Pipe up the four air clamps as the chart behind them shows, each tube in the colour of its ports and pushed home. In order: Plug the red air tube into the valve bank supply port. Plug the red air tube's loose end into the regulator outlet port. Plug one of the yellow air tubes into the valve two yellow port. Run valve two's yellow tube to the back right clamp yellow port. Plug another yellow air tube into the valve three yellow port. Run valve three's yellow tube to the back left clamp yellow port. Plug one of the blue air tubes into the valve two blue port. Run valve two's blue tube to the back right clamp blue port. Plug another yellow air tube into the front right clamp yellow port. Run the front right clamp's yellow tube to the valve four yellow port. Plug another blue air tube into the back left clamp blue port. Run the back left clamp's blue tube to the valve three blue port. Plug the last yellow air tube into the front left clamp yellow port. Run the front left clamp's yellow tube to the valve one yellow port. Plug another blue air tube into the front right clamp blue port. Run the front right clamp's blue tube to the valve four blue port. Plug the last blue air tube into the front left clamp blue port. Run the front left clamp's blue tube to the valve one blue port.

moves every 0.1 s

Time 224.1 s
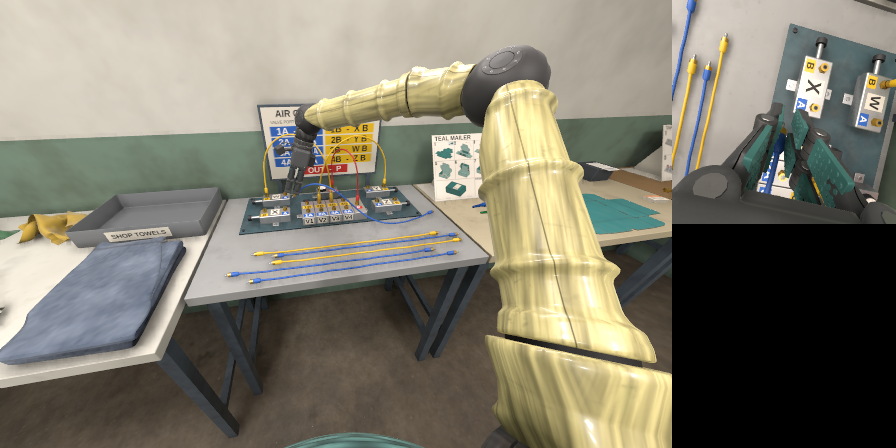C535 R460589434472596496484500599013e567510359 E482534

R511499506503492483500
R511500506504492483500
R510501506504492483500
R512503506504491484500
R514503507505491484500e479495497
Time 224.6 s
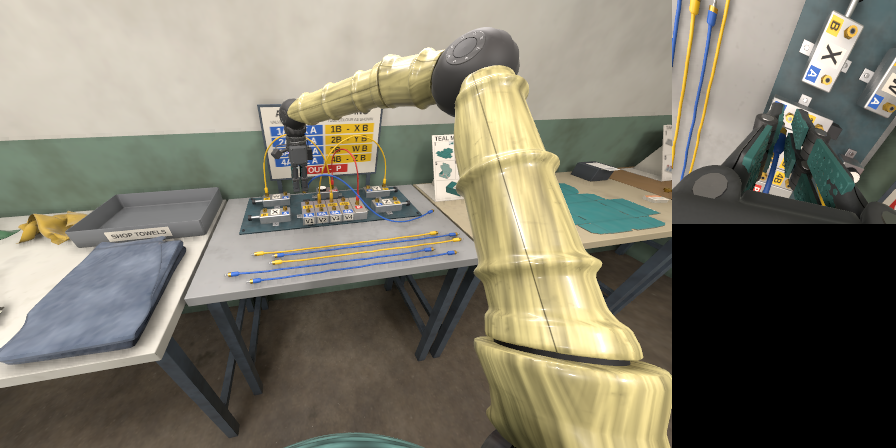C535 R467589437502600501469500595013e553506357 E482534

R514503507506491484500
R514504507506491484500
R514508506506491485500
R515510507507492485500
R516513508508493484500e481496495
